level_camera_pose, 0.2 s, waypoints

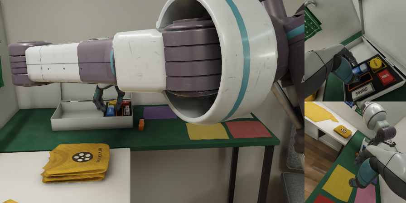R 209 354 1066, 0 100 0, -100 0 -7, 57, tips 21 19 153, 30 96 154, 6 96 155. L -179 446 1156, -4 100 7, 100 4 6, 34, tips 21 -31 154, 30 -85 155, 6 -85 155. Base. Camera 519, 0 35 94, 100 1 0
R552588517500600500400500493057t500500500i500500500m500500500 L455612539496600507600504506034t500500500i500500500m500500500 B500500500

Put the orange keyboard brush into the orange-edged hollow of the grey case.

R552588516500600500400500494057i500500499 L456603539497600508600504499034t500501500m500499500 B499500500
